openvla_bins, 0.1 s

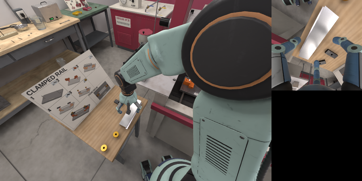R -39 97 627, 0 61 79, -89 -36 27, 95, tips 0 -56 147, 48 28 147, -48 28 147. Base. Head -12 52. Camera 1512, 0 -62 -79

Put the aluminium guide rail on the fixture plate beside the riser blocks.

128 132 134 128 128 128 154 128 128 128 128 128 128 128 128 128 128 128 128 128 128
